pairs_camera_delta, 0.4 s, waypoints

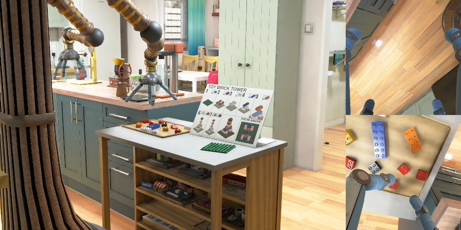R -127 -77 2452, 0 98 19, -23 -18 96, 47, tips 0 -34 179, 146 0 158, 0 32 179, -146 0 158. L -684 -260 2754, 0 98 19, 64 14 -76, 195, tips 0 110 179, 110 0 179, 0 -110 179, -110 0 179. Base. Camera 529, 0 -98 -19

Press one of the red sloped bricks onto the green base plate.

R: position x=+0 y=+0 z=-1 grip=-13 thumb thumb_x=+0 thumb_y=+8 thumb_z=-3 index index_x=-3 index_y=+0 index_z=+3 middle middle_x=+0 middle_y=-10 middle_z=-4 ring ring_x=+3 ring_y=+0 ring_z=+3 | L: position x=+0 y=+0 z=-1 rotation rx=+0.1 ry=+0.0 rz=+0.0 | base forward=+0 left=+0 turn_left=+0.0
